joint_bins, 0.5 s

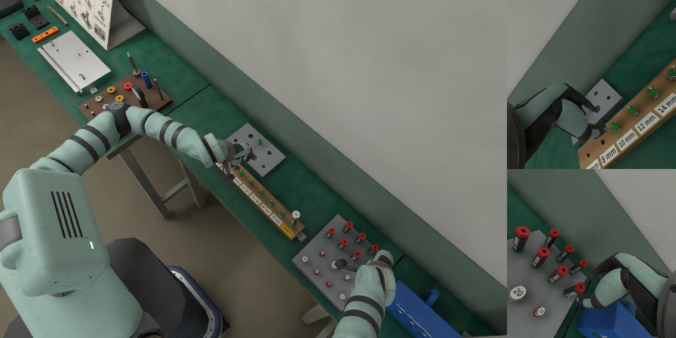R joints -56 144 37 82 120 -23 28, 600 -403 903, 0 0 -100, 100 0 0, 19, tips 13 17 104, 13 61 105, 5 37 63. L joints 77 41 -60 104 74 -104 106, 565 64 888, 0 0 -100, -100 1 0, 17, tips 13 -19 104, 13 -60 105, 6 -37 62. Torso joints 189. Base. Camera 245 -326 1836, 31 33 -89, 72 -69 0

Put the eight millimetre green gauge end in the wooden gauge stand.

128 128 128 128 128 128 128 60 128 128 128 128 128 128 128 128 128 138 117 143 45 119 176 46 52 128 128 128 128 128 128 128 128 128 128 128 128 128
